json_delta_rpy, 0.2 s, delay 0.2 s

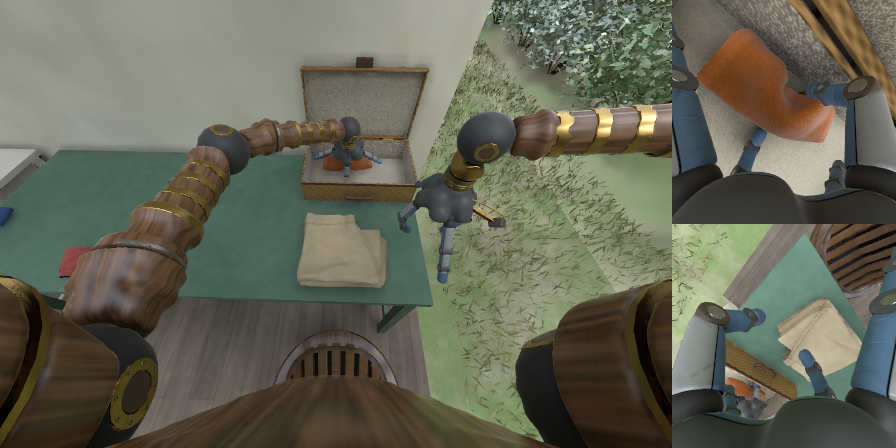R 438 -246 1037, 1 0 -100, 1 100 0, 77, tips 0 -48 179, 146 0 158, 0 49 179, -146 0 157. L 927 -53 849, 47 -4 -88, 88 -8 48, 90, tips 0 54 179, 146 0 157, 0 -55 179, -145 0 159. Base. Head 0 56. Camera 109 -2 1551, 55 0 -83, 1 -100 0

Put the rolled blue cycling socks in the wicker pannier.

{"left": {"position": {"x": -1.5, "y": 0.0, "z": 1.6}, "middle": {"middle_x": 0.0, "middle_y": 1.6, "middle_z": -0.1}}}
